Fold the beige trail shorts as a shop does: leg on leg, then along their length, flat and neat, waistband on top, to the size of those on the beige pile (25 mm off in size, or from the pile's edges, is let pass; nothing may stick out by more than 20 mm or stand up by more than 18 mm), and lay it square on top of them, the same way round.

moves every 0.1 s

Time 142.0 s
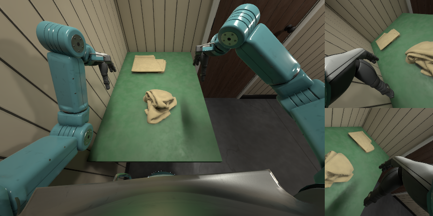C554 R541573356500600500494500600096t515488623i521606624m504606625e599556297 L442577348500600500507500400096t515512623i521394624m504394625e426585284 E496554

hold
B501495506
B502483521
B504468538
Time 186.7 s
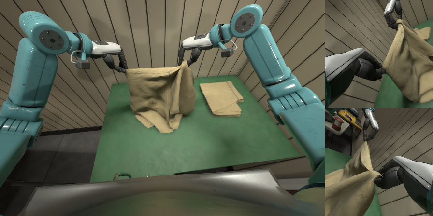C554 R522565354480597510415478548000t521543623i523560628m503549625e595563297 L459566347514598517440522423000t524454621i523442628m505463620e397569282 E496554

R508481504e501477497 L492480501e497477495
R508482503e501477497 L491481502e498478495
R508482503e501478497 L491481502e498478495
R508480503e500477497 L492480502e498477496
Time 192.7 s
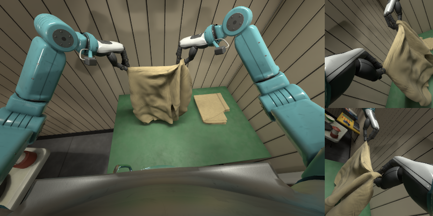C554 R521568361481598509415479548000t521542623i523560628m503549625e590563301 L458568354513598517440522423000t524454620i523442628m505463620e398568285 E496554

hold
hold
hold
hold
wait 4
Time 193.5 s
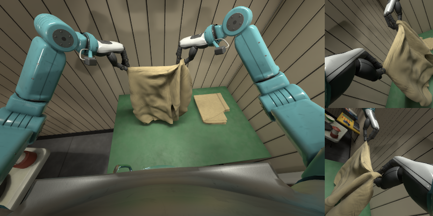C554 R521568361481598509415479548000t521542623i523560628m503549625e590563301 L458568354513598517440522423000t524454620i523442628m505463620e398568285 E496554

R505500504 L496500500
R504500505 L497499499499498501500
R503500507 L499499497499497501500
R503501509 L501500496500496501500
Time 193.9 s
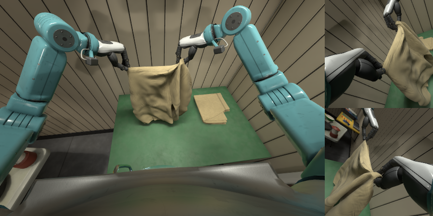C554 R521568363481598509415479548000t520542623i523559628m503549625e590563301 L459568353512598517442521421000t524454620i522442628m505463620e398568285 E496554

R502500511501500500500 L503500494500495501500
R501500513 L505500492500494501500
R501500514 L507500490499493500500
R500500514500499499500 L509500489499492500500
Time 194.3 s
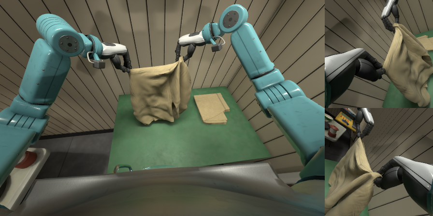C554 R520568368481598510415478548000t520542623i522558628m503549625e587562303 L462568350511598517450520416000t523454620i522443628m505463620e399569285 E496554

R499500516 L509500488499491500500
R499500517501499500500 L510500488500491500500
R498499517 L511500487500491501500
R498500517501499500500 L513500487499490501500
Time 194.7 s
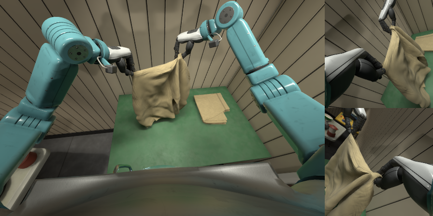C554 R519568375480598510414478546000t520542623i522558628m503548625e583559306 L467568345507598519461520410000t524454620i522443628m505463620e402570286 E496554

R497500517 L513500488499490500500
R497500517500499500500 L514500488499490500500
R495499516 L515500488499491501500
R495499514501499500500 L515499489499491501500
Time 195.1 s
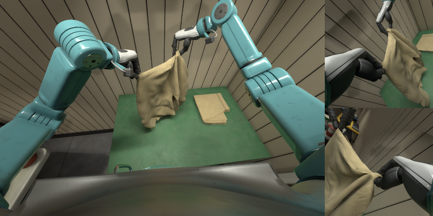C554 R517568381480597509413478545000t520542623i522558628m503548625e577555309 L473568340505598518474519405000t524454620i522443628m505463620e408571290 E496554

R495499513 L515500491499491500500
R495500512501500501500 L515500491499492500500
R495500511 L513500492499493500500e515496508
R495499510501499500500 L512500493500494501500e512493508
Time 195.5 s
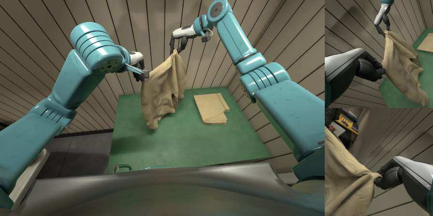C554 R514568385478597510413476544000t520542623i522558628m503548625e572553310 L478568337503598518486518403000t524454620i522443628m505463620e416570293 E496554

R496499508 L510500495500495501500e509491508
R497499507 L509500496499495500500e507491507
R499500505 L506500496e504492505
R499499504 L504500497500498500500e501493503
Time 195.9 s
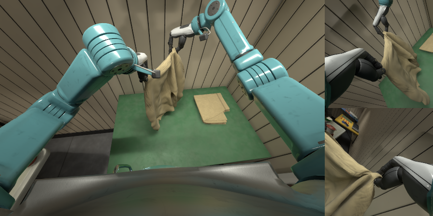C554 R513568387478597510413476543000t520541623i522558628m503548625e569550311 L482568336502598518492518402000t524454620i522443628m505463620e418566296 E496554

hold
hold
L500500498499501501500
hold
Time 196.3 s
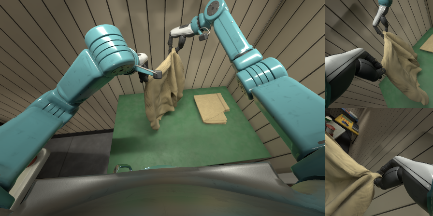C554 R513568387478597510413476543000t520541623i522558628m503549625e569550312 L482568335501598518492518402000t524454620i522443628m505463620e419566296 E496554

hold
hold
hold
hold
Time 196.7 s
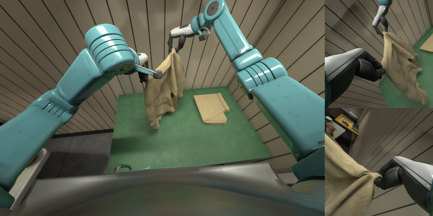C554 R513568387478597510413476543000t520541623i522558628m503549625e569550312 L482568335501598518492518402000t524454620i522443628m505463620e419565296 E496554

B500501502
B500503510
B499506522
B499510534
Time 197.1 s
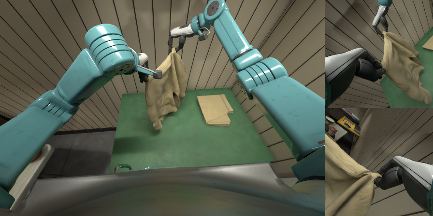C554 R512568387478597510413476543000t520541623i522558628m503548625e570550311 L482568335501598518492518402000t524454620i522443628m505463620e419565298 E496554

B499514546
B498517556
B497519563
B497521569
